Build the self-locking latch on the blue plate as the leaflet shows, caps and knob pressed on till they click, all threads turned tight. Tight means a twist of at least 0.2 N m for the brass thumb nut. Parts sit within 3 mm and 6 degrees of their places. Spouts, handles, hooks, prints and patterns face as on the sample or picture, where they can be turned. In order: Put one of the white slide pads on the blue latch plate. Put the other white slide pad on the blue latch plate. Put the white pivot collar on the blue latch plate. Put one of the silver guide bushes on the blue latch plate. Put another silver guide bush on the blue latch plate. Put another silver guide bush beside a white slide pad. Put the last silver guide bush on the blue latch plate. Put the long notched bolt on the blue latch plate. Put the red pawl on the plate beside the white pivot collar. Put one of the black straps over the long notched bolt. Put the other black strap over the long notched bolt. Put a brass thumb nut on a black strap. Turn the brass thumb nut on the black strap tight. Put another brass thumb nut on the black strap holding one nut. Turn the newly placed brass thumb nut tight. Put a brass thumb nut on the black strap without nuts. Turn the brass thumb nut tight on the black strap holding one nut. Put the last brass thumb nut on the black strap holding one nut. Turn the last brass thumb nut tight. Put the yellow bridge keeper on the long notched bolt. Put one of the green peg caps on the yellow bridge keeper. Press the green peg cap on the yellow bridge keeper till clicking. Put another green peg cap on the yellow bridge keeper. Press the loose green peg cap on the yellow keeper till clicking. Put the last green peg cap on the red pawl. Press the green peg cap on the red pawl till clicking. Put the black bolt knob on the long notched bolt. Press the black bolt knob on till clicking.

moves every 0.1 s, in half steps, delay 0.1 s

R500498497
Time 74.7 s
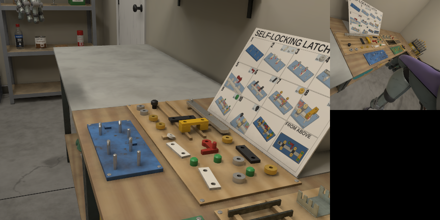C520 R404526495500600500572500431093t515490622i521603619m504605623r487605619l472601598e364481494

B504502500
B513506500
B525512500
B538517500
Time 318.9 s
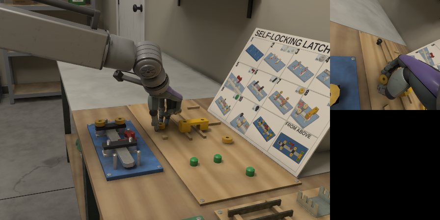C520 R497592465500600500542500591023t515528622i524567623m506567623r492531578l482533570e465535431

Rt500499500i500497500m500501500
Rt501505498m500498499r500500499
Rt501510497i499496499m500495498r500499496l501499497
Rt502514496i499495499m500493498l502499496
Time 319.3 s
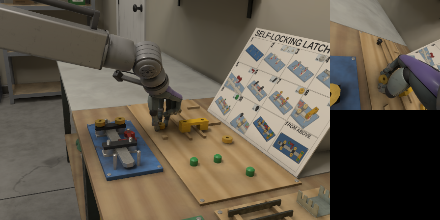C520 R497592465500600500542500591021t515529622i524565623m506566623r492531578l482533570e465535431

Rt501511497m499495499r500499496
Rt501511497i499494499r500499496l502499496
Rm499494498r500499496l501499496
R500494500m500494498r500499496
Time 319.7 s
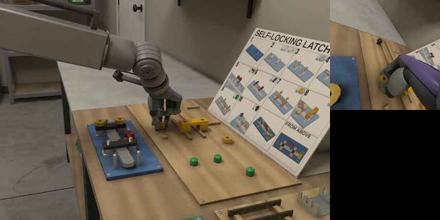C520 R497592465500600500542500591019t515530622i524565623m506565623r492530574l483531566e465535431

R499484499t501512496r500499496l501499496
R497466497500498500500r500499496l501500496
R494444494r500499496
R488434486500492500500i499494499r500499496l500500498
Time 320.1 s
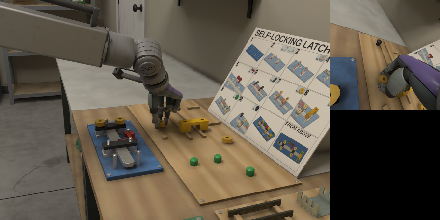C520 R497590465500600500542500591019t515530622i524564623m506565623r492529570l484530561e465533431

R478436471500482500500r500499496l500500498
R468454456500472500500
R462472444501466501500
R455488437501462501500r500501498
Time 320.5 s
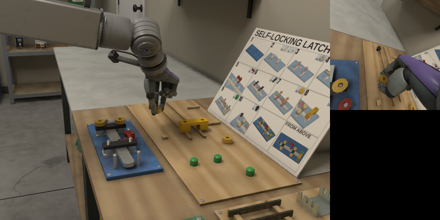C520 R493578460500600500532500595019t514530622i524564623m506565623r492528566l483530558e464523426

R454496435500460500500
R453498433500458500500
R454500435499458501500r499500497l500501500
R453500436500460503500
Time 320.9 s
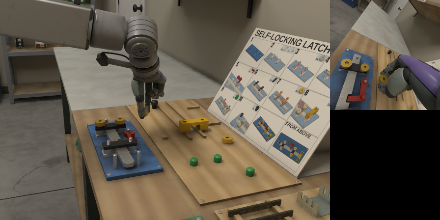C520 R484577447501600500503500600019t514530622i524564623m506565623r493529565l483530557e462522413

R453500436499460501500
R453500436500460500500
R453500436499460501500
R456504439500462503500
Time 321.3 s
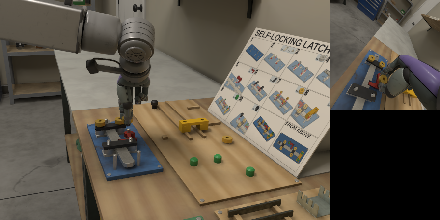C520 R475577435501600500477500597019t514530622i524564623m506565623r492528564l483531556e460522404

R463510446499466501500
R472516460499476501500
R481518474499484501500
R488514486499488501500
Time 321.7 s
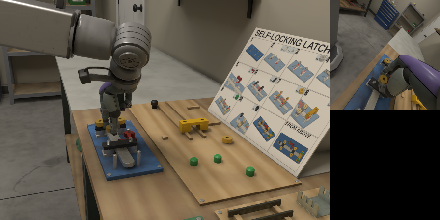C520 R468579425500600500458500591019t514530622i524564623m506565623r492528564l483531556e459524399

R496506496500484500500
R499500499500472500500
R499498499500456500500
R499498499500436500500
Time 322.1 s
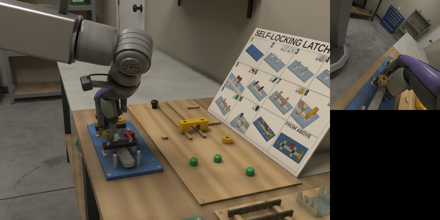C520 R468581424500600500448500586019t514530622i524564623m506565623r492528564l483531556e460525400

R499498499500420500500
R500498500499416501500
R500498500499422501500
R499498501500440500500
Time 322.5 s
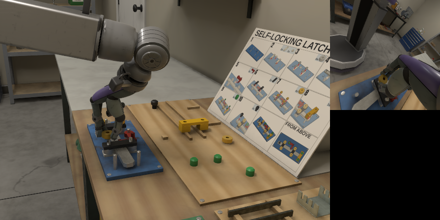C520 R468581424500600500414500551019t514530622i524564623m506565623r492528564l483531556e469526409

R497498500500458500500
R497498500500476500500
R499498499
hold
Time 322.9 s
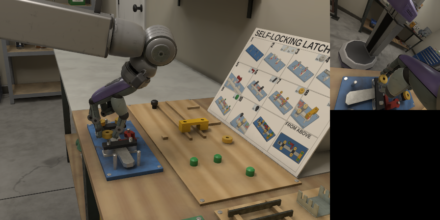C520 R468581424500600500402500522019t514530622i524564623m506565623r492528564l483531556e471526417

hold
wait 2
R500500500
R501502499
R500504497
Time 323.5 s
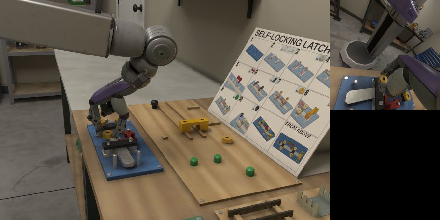C520 R468581424500600500402500521019t514530622i524564623m506565623r492528564l483531556e472526417

R499504499
R499506499
R499506499
R499506499
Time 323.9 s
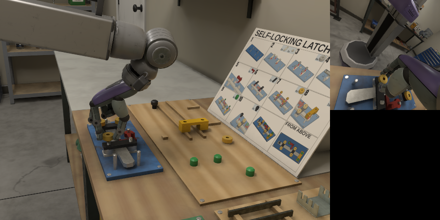C520 R468583424500600500402500521019t514530622i524564623m506565623r492528564l483531556e472527417

R499506499499500499500
hold
hold
hold
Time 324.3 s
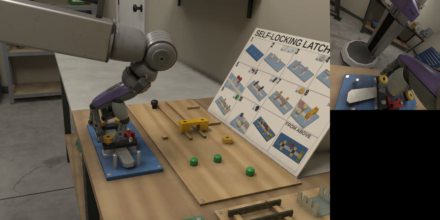C520 R468584424500600500402500521019t514530622i524564623m506564623r492528564l483531556e472528417

R499500499500510500500
R497500500500524500500
R497500500500548500500
R497500500500570500500
R499500499501592499500
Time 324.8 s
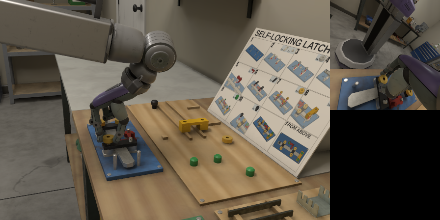C520 R468584424500600499409500542019t514530622i524563623m506564623r492528564l483531556e470528410

R499500499501606499500
R497500500501614499500
R497500500501616499500
R497500500501618499500
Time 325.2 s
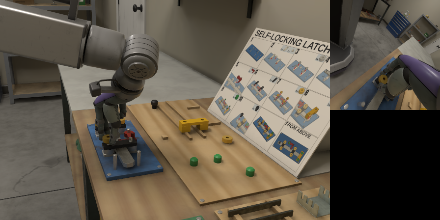C520 R468584424500600499449501586019t514530622i524563623m506564623r492528564l483531556e461528400

R497500500501616499500
R497500500501616499500
R497500500500616497500
R497500500499618499500
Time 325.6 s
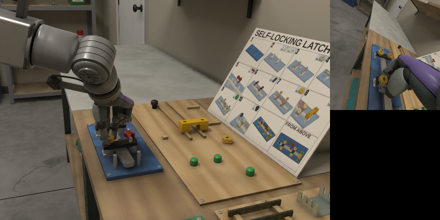C520 R468584424499600500524500597019t514529622i524563623m506564623r492528564l483531556e441527395

R499500499499614499500
R499500499500606497500
R497500500497600497500
R499500501499594499500
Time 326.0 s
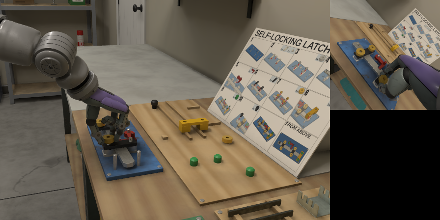C520 R468584425499600501585501553019t513530622i524563623m506564623r492528564l483531556e423526402

R499500501499592499500
R499500499499594499500t504512497m500493498
R499500499496602499500
R500500497496610499500
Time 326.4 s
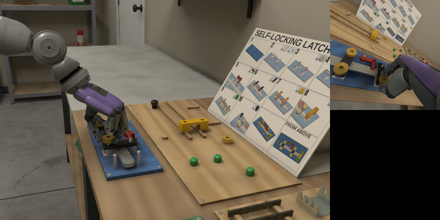C520 R468584425499600502600501493019t513530622i524564623m506565623r492528564l483531556e417526415

R501500499497614500500
R501500499497618500500
R499500499496616502500
R499500499497616503500
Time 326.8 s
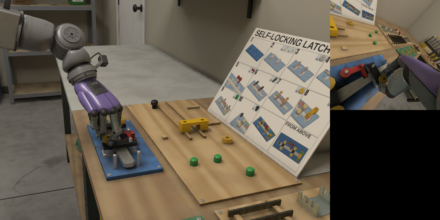C520 R468584425501600502568501427019t514530622i524564623m506564623r492528564l483531556e424527431

R499500499497616503500
R499500499497618503500
R499500499497618503500
R499500499500616503500
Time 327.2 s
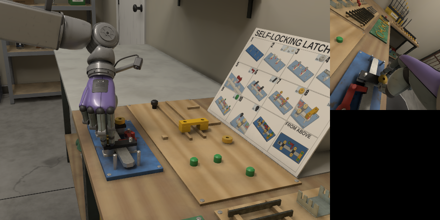C520 R468584425502600500487501401019t515529622i524564623m506564623r492528564l483531556e447528442

R499500499500604503500
R499500499500590503500t501509497i499495499m500496498r500500499
R499500499500564503500t500503499i500499499m500499499
R497500497500542503500t500499500i500501500m500501500r499500500l500500499
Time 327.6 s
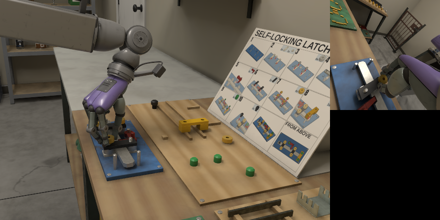C520 R468584424501600500429501430019t515529622i524563623m506564623r492528564l483531556e462528437

R497500497500520503500r499500500l500500499
R499498499500508503500t501500500i500501500m500501500r500500499l500500501
Rt501500500i500502500m500502500r501500500l500500501
Rt501498500i500504500m500503500
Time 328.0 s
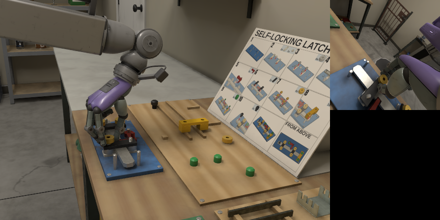C520 R468584424500600500420500440023t515527622i524565623m506565623r492528564l482531556e464528436

Rt500496499i500506500m500505500r500500503l500500502
Ri500504500l501499506
R499498499500494500500t500499500r499501509l500500510
R499500499500484500500t500501500r500501506l500500506
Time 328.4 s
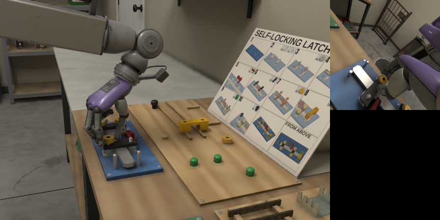C520 R468584424500600500420500440031t515524622i524570623m506570623r492528567l482531559e464528436

R499500499500468500500r500501504l500502508
R499498499501444499500r500501503l500501506
R500498500501418499500l500501506
R499498501500398500500r499501503
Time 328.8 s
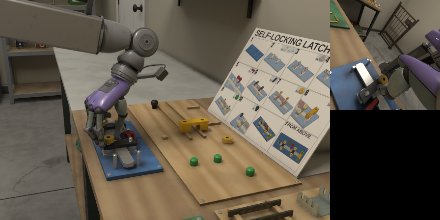C520 R468584424500600500439500421030t515525622i524570623m506570623r492530575l482531568e457528440

R497498500499388499500r499501502
R497498500499382499500r500501502
R497498500501380499500l501501501
R497498500501380499500
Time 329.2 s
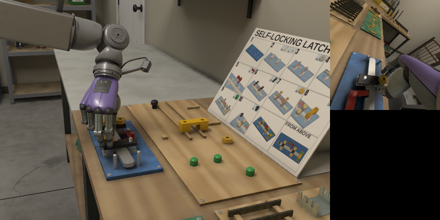C520 R468584424500600500499500400030t515525622i524570623m506570623r491531577l481532570e442528441

R499498499500382497500
R499498499500382497500
R499498499501382499500
R497498500501380499500
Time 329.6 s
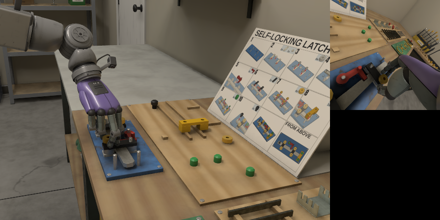C520 R468584425499600500570501429030t515525622i524570623m506570623r492531578l482532571e424527431

R496498499501386499500
R497496497503394497500
R500496497503402497500
R501496496503404497500
